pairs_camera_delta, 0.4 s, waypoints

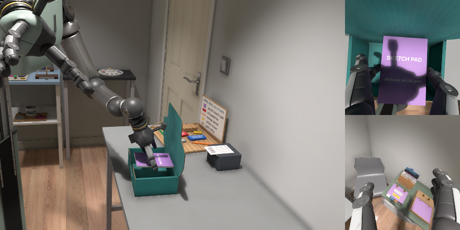R -195 -58 495, 52 74 -43, -55 -10 -83, 126, tips 0 -75 145, 23 74 147, 0 74 147, -23 74 147. L -78 172 1227, 28 85 45, 22 40 -89, 94, tips 0 59 145, 23 -85 143, 0 -52 146, -23 -85 143. Base. Camera 695, 8 -93 -35

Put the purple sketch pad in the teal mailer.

R: position x=+0 y=+0 z=+0 rotation rx=+0.0 ry=+0.0 rz=-0.1 index index_x=+0 index_y=+0 index_z=+0 middle middle_x=+0 middle_y=+0 middle_z=+0 ring ring_x=+0 ring_y=+0 ring_z=+0 | L: position x=-2 y=+38 z=+14 rotation rx=+0.2 ry=-0.1 rz=-0.6 grip=-15 thumb thumb_x=+0 thumb_y=-13 thumb_z=+1 index index_x=+0 index_y=-5 index_z=-3 middle middle_x=+0 middle_y=+18 middle_z=+0 ring ring_x=+0 ring_y=-5 ring_z=-3 | base forward=+0 left=+0 turn_left=+0.0
